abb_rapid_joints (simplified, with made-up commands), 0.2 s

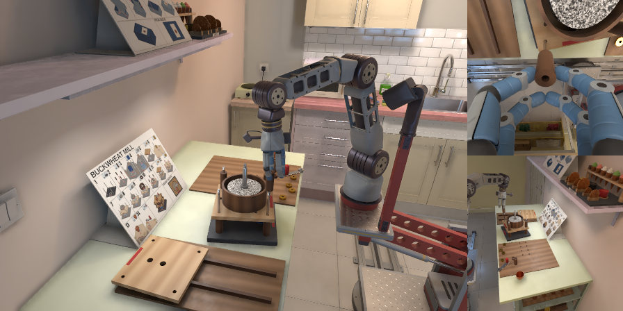R joints -49 20 80 6 85 138, 641 420 264, -14 0 -99, 0 -100 1, 19, tips 18 -17 146, 18 19 146, -18 7 143, -18 -7 143. Torso joints 338. Base. Camera 554 1312 746, 22 -88 -43, -97 -25 1
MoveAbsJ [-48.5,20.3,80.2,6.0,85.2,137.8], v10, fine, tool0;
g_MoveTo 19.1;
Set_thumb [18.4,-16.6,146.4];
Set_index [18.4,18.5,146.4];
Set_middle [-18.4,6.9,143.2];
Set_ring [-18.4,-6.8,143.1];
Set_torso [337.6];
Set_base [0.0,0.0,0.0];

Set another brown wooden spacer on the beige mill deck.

MoveAbsJ [-48.4,20.3,80.3,6.0,85.0,137.7], v10, fine, tool0;
g_MoveTo 4.3;
Set_thumb [18.4,-7.5,143.5];
Set_index [18.4,5.7,141.6];
Set_middle [-18.4,4.9,142.5];
Set_ring [-18.4,-4.8,142.4];
Set_base [0.0,0.1,0.0];
